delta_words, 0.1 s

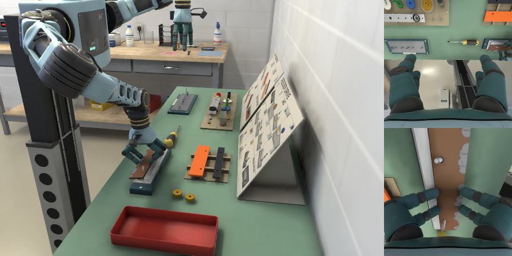R -147 545 919, 10 99 -2, -98 10 18, 32, tips 19 -21 109, 19 26 111, -19 27 111, -19 -21 109. L -34 222 1275, 0 100 0, -18 0 -98, 112, tips 19 66 131, 19 -66 131, -19 -66 131, -19 66 131. Base. Camera 577, 0 41 91, 100 0 0

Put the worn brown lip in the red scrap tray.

R left 1 up 8 tipaway 1 tipleft 4 close 15t500505497i500491496m500491496r500507495 L right 1 B500500500
